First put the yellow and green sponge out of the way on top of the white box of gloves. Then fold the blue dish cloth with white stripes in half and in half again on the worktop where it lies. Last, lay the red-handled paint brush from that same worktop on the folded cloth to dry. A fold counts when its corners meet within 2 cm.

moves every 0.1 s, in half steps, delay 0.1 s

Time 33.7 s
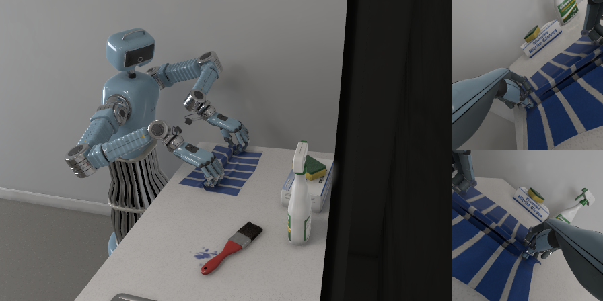C529 R472686533500600500592499461000t516578626i525592627m507593628r489590623l472593606e364661540 L495686583501600499408501539000t516421626i526408628m506407628r489410622l472407606e473627673

hold
Lt501483493m499508497
hold
hold
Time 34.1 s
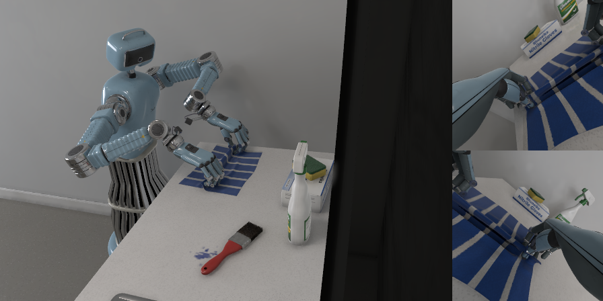C529 R472686533500600500592499461000t516578626i525592627m507593628r489590623l472593606e364661540 L495686583501600499408501539000t516421627i526408628m507407628r489410622l472407606e473627673

hold
hold
hold
hold
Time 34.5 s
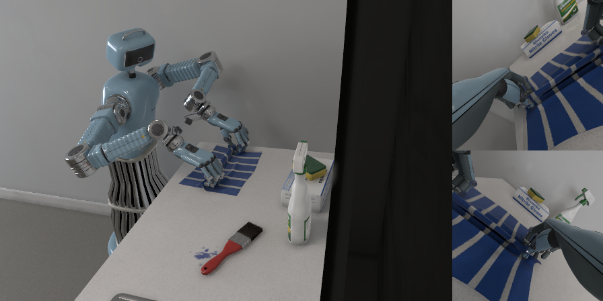C529 R472686533500600500592499461000t516578626i525592627m507593628r489590623l472593606e364661540 L494686583501600499408501539000t516421627i526408628m507407628r489410622l472407606e473627673

hold
hold
hold
R507488496 L510488499e496488498
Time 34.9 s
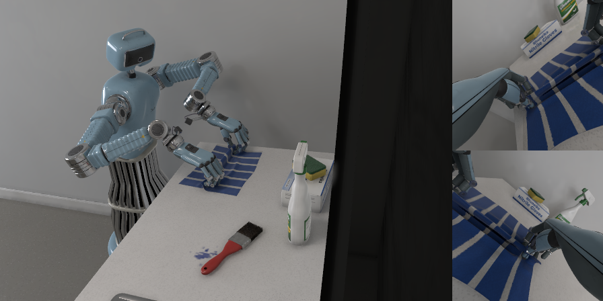C529 R472686533501600500592499461000t516578626i525592627m507593628r489590623l472593606e364661540 L494686583501600499408501539000t516421627i526408628m507407628r489410622l472407606e473627673

R519470491 L519470493
R529448487 L529448490
R533438485 L533436488
R537434484 L537434487
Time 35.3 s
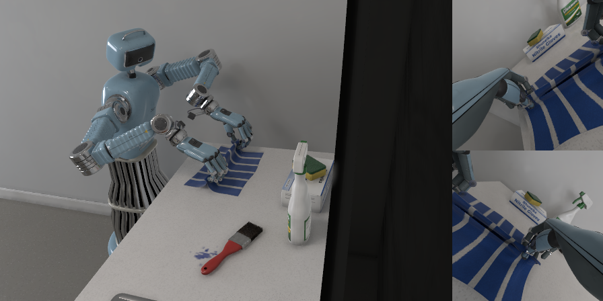C529 R477678530500600500592500461000t516578626i525592627m507593628r489590623l472593606e369659540 L499678581501600500408501539000t516421627i526408628m507407628r489410622l472407606e472624673

R540436484499500499500 L539438486
R543440481499500496500 L544440483500500497500
R547444480 L549442482499500496500
R552450476497500494500 L553450480497500494500e482490475
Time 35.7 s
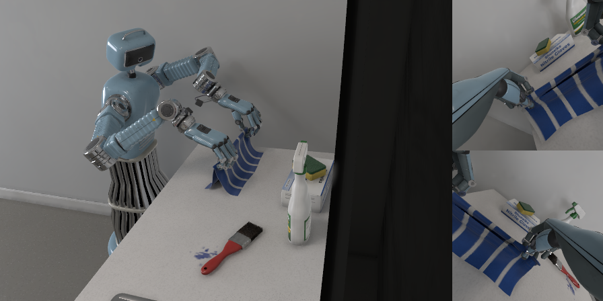C529 R486665527501600500592499461000t516578626i525592627m507593628r489590623l472593606e382655540 L508664578501600500408501539000t516421627i526408628m507407628r489410622l472407606e469621670

R554454476496500493500 L557454479496500493500
R556456475496500493500 L557456479496500493500
R556460475496500493500 L557462479497500491500
R547472477495500491500 L549474482496500490500
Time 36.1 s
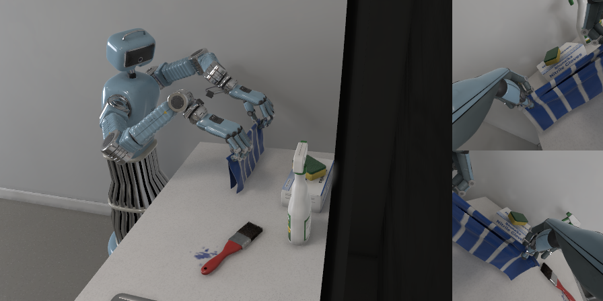C529 R498655521505600499592495461000t516578626i525592627m507593628r489590623l472593606e397652542 L520655573505600498408505540000t516421627i526408628m507407628r489410622l472407606e465620664

R533488483493502490500 L533490488495500489500
R506512495495502491500 L506512500496500490500
R479530506496500490500m499492497 L481528512497498491500
R460532513496500490500 L464532517496498490500
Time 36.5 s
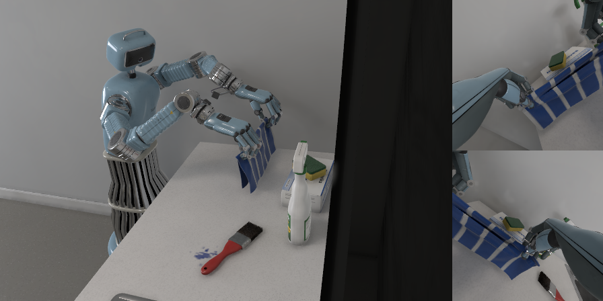C529 R503654519510599496591489461000t516578626i525592627m507593628r489590623l472593606e402652544 L525654571511599495409512539000t516421627i526408628m507407628r489410622l472407606e464623660

R450526517496500490500 L454528521496500490500e523486545
R447522520496500490500 L453522525496500490500e516482537
R444518522496500490500 L450516528496500490500e513484537
R444516522496500490500 L448516527496500493500e510488529
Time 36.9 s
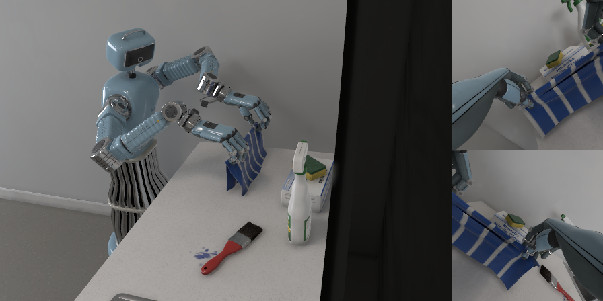C529 R494660523518598492590480461000t516579626i525592628m507593628r489590623l472593606e387658540 L516660575519598492410521538000t516421627i526408628m507407628r489410622l472407606e468620669

R444514522496500490500 L448514527497500491500e506488524
R446514524495500491500e419496499 L448516527496500490500e505490517
R447516522496500493500 L450516525496500490500e501490513
R453514523496498493500 L455512523497500491500e498492504
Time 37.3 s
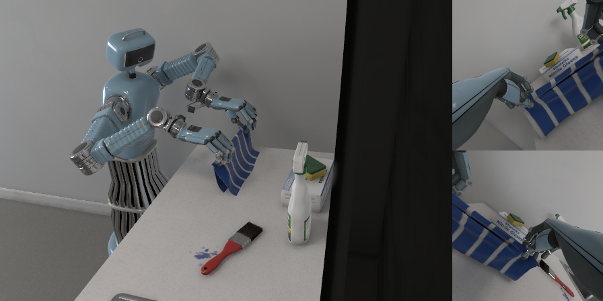C529 R483662527526596489588472462000t516579626i525592628m507593628r489590623l472593606e370659539 L505663579526596488412529538000t516421627i526408628m507407628r489410622l472407606e470618674

R460512519497498494500 L464512520499498493500
R477506511 L481508512
R490504504500500500500 L493504507
hold
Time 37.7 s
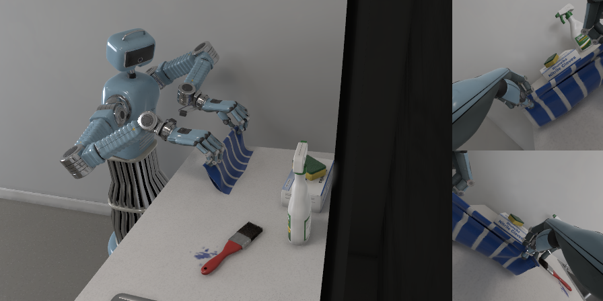C529 R477664530530595487587468463000t516579626i525593628m507593628r489590623l472593606e360662541 L499664582530594487413533537000t516421627i526408628m507407628r489410622l472407606e469617675

hold
hold
hold
R487510507497500497500 L488510508500500497500
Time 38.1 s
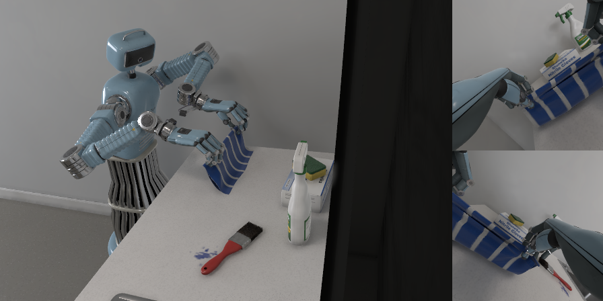C529 R477664530530595488587468463000t516579626i525593628m507593628r489590623l472593606e360662541 L498664582530595487413533537000t516421627i526408628m507407628r489410622l472407606e469617675

R474522513497500494500 L477522513497500494500
R464530514496500493500 L468532516496500493500
R464534514496500493500 L467536517497500491500
R464538514496500493500 L465538519497500491500
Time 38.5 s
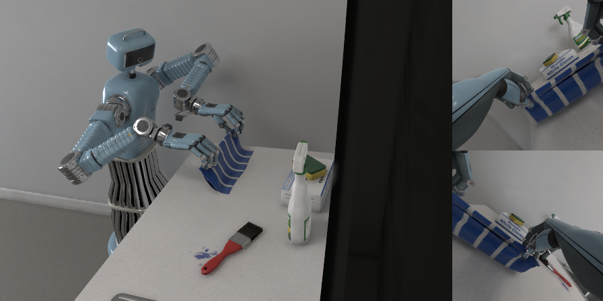C529 R472669532534593485585463464000t516579626i525593628m507593628r489590623l472593606e356669542 L494669584534593485414537536000t516421627i526408628m507407628r489410622l472407606e470618674

R464540514496500493500 L467540517497500491500
R464540514496500493500 L468542516496500493500e498518480
R467542515497500494500 L471542516497500494500e495516477
R473536512497500494500 L474538513497500494500
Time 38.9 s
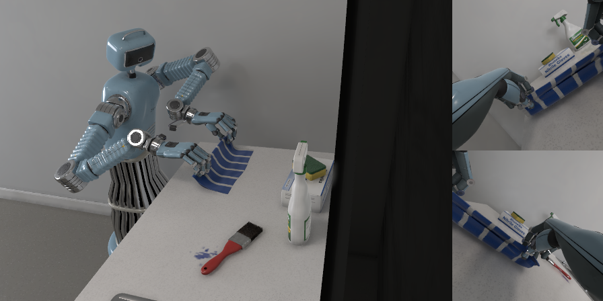C529 R465677535539590483583457464000t516579626i525593628m507593628r489590623l472593606e347681548 L487677587539590482417543535000t516421627i526408628m507407628r489410622l472407606e470622670

R479530509499500496500 L480534511499500496500
R486516505499500499500 L488518508
R493506504
L498502504
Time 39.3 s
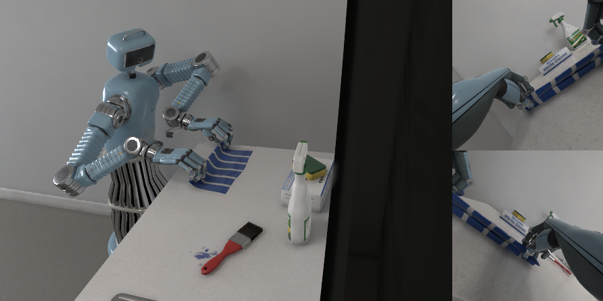C529 R462682537542589482582455465000t516579626i525593628m507593628r489590623l472593606e342689553 L484682588542589482418546535000t516421627i526408628m507407628r489410622l472407606e469625667

hold
Rt501513496
Rt501510497i499497498m500499498r500506500l500505500 Lt501490496i498504498m499502498r500495501l500495501
Rt500497501i500510500m500510500r500511500l498514501 Lt500502500i499491500m499490500r499485501l499489501
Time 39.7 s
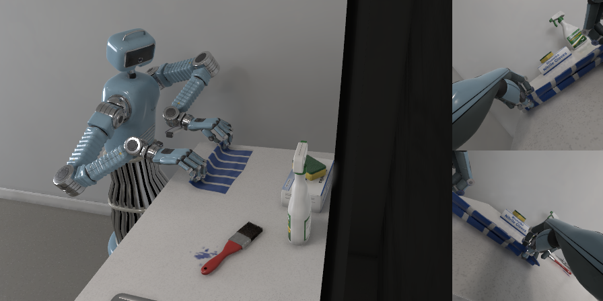C529 R462683537541589482582455465000t516579626i525593628m507593628r489590623l472593606e342689553 L484682588542589482418545535000t516421627i526408628m507407628r489410622l472407606e469626667

Rt500489501i501518500m500513499r500517500l500518501 Lt500509501i499483500m499487500r500486501l500484501
Rt500487502i500518500m499515500l500513501 Lt500513500i500481500m500485500r500483500
Rt500490501i500511500m500511500r500511500l501510499 Li499487499m500488499l501489499
Rt500496500r500507500 Lt500505500i499495499m500493499r500493499l501493499
